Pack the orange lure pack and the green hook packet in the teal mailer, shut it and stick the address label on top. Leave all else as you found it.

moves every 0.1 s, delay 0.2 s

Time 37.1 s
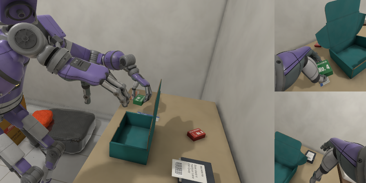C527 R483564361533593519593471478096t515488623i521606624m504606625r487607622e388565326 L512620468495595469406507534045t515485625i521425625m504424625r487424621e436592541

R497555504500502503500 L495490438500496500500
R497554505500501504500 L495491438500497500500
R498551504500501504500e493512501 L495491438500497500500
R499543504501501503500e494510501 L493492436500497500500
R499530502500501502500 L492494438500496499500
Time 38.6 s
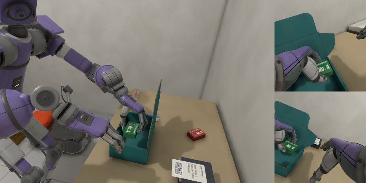C527 R482604364525595518594480474096t515488623i521606624m504606625r487607622e380577327 L504617400499595469403506522045t515485625i521425625m504424625r487424621e451596487

L505501535500523500500
L504502537500526500500
L504501539500528500500t500484497i499509498r501502500
L504503538500527501500
L504510529499521500500
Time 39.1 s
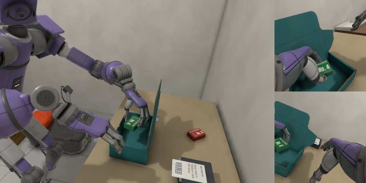C527 R482603364525595519594480474096t515488623i521606624m504606625r487607622e380577327 L505618414489595471416507553045t515485625i521425625m504424625r487424621e452595501

L503520517499513500500
L501528509
L500531504
L500531500
L500529499
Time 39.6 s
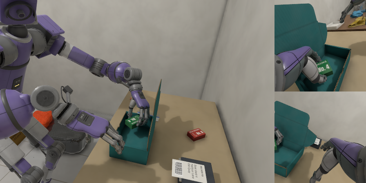C527 R482604364525595518594480474096t515488623i521606624m504606625r487607622e380577327 L506627425481595474433507574045t515485624i520425625m504424625r488424622e450595509

L500525500
L500520500
L500517500
L499514500e499502499
L500508500
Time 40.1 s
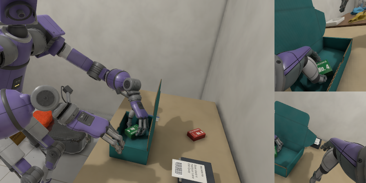C527 R482603364525595518594480474096t515488623i521606624m504606625r487607622e380577327 L506640425481595474433507574045t515485624i520425625m504424625r488424622e447600508

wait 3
Lt500492499i500505499m500501500r500501500
L500502501t500499500i500499500m500500501r500499500
Lt500501500m500499500
L500503500t500501500i500498500m500498500r500498500
Lt500502500i500498500m500498499r500498500
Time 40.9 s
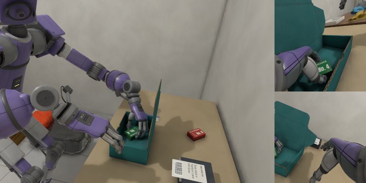C527 R481604364525595518594480474096t515488623i521606624m504606625r487607622e380577327 L506642425482595474433507574047t515486624i520424625m504424625r488423622e447601508

L499500500t500502500i500497500m500497500r500496500
L499493500t500506500i500493500m500494500r500491500
L500483500t500505500r499490500
L501470500t500502500m500496500r499494500
L500462500r500499500
